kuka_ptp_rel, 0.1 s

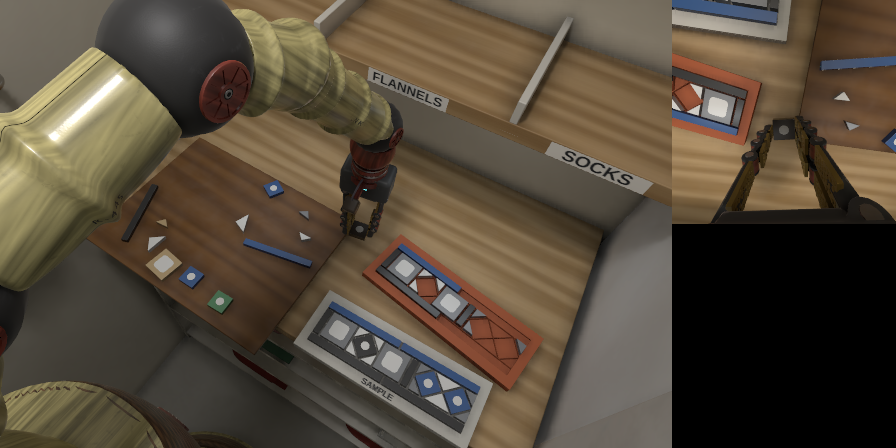R joints 8 35 31 72 1 41 -18, 683 -83 64, 0 1 -100, -17 99 1, 35. Torso joints 263. Base. Camera 193 -290 845, 49 27 -83, 52 -85 3

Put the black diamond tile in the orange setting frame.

PTP_REL {A1 2.21, A2 0.15, A3 -0.11, A4 -0.19, A5 0.21, A6 0.22, A7 -5.87}
GRIP(32.8)
